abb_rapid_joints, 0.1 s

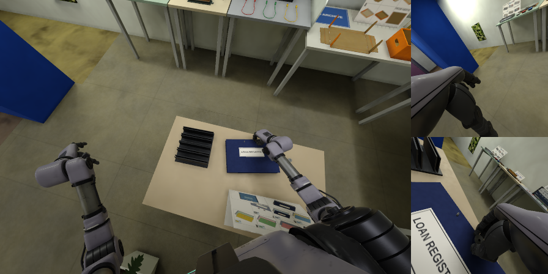R joints -16 29 90 31 -36 -2, 378 -449 829, 0 1 -100, 100 2 0, 16, tips 15 28 124, 21 58 125, 5 60 126, -12 41 57, -27 38 53. L joints 14 23 95 10 -68 27, 576 432 1048, 14 -6 -99, -92 -39 -11, 96, tips 15 12 123, 26 -105 124, 5 -106 125, -16 -106 122, -40 -102 103. Torso joints 614. Base. Camera 212 -21 1702, 34 -13 -93, -37 -93 0
T_ROB_R: MoveAbsJ [-16.3,28.9,89.6,30.8,-36.1,-2.3], vmax, fine, tool0;
T_ROB_R: g_MoveTo 16.4;
T_ROB_R: Set_thumb [14.8,27.8,124.0];
T_ROB_R: Set_index [21.4,58.1,125.4];
T_ROB_R: Set_middle [5.0,60.4,125.9];
T_ROB_R: Set_ring [-11.6,41.4,56.6];
T_ROB_R: Set_little [-27.3,38.2,52.6];
T_ROB_L: MoveAbsJ [14.5,22.7,95.5,10.1,-68.0,27.3], vmax, fine, tool0;
T_ROB_L: g_MoveTo 96.0;
T_ROB_L: Set_thumb [15.0,12.0,123.1];
T_ROB_L: Set_index [25.9,-105.5,124.4];
T_ROB_L: Set_middle [5.0,-106.2,125.3];
T_ROB_L: Set_ring [-16.1,-106.3,121.7];
T_ROB_L: Set_little [-39.7,-102.0,103.2];
Set_torso [614.4];
Set_base [0.0,0.0,0.0];

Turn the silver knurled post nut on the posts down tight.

T_ROB_R: MoveAbsJ [-16.2,21.7,88.3,0.7,-39.0,35.2], vmax, fine, tool0;
T_ROB_R: g_MoveTo 1.5;
T_ROB_R: Set_thumb [16.0,42.7,120.0];
T_ROB_R: Set_index [20.5,49.5,122.3];
T_ROB_R: Set_middle [5.0,48.7,120.9];
T_ROB_R: Set_ring [-11.5,41.9,56.1];
T_ROB_R: Set_little [-27.2,38.7,52.0];
T_ROB_L: MoveAbsJ [14.4,22.6,95.6,10.1,-68.0,27.3], vmax, fine, tool0;
T_ROB_L: Set_thumb [15.0,11.9,123.1];
T_ROB_L: Set_index [25.9,-105.4,124.4];
Set_base [-0.2,0.0,0.0];
